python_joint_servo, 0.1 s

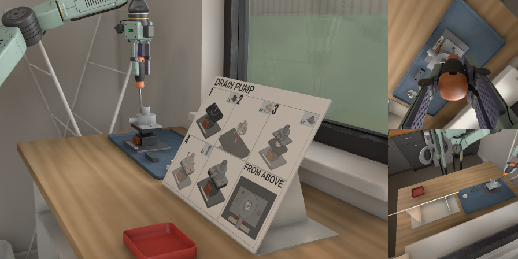R joints -49 121 84 69 62 106 -141, 774 89 247, 0 0 -100, 90 43 0, 31. Torso joints 619. Base. Camera -21 -1272 403, 58 78 -22, 80 -60 0
arm.servo_j([-0.858, 2.117, 1.459, 1.205, 1.085, 1.849, -2.461])
arm.gripper.move(0.031)
torso.move(0.619)
base.move(0.000, 0.000, 0.000)

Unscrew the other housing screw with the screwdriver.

arm.servo_j([-0.860, 2.143, 1.502, 1.211, 1.048, 1.819, -2.765])
arm.gripper.move(0.000)
